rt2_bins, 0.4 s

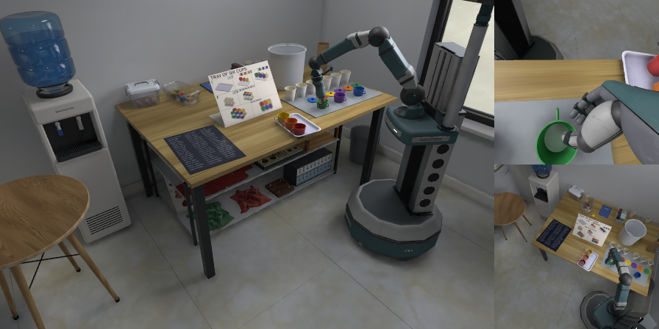R 444 -286 826, -27 -50 -82, 7 84 -53, 23, tips 15 28 124, 21 67 125, 4 66 125. Base. Camera 919 1622 1678, 0 -83 -56, -100 3 -4

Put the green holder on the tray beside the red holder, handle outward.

0 128 128 108 128 128 128 209 128 131 128 128 126 128 128 126 128 128 128 128
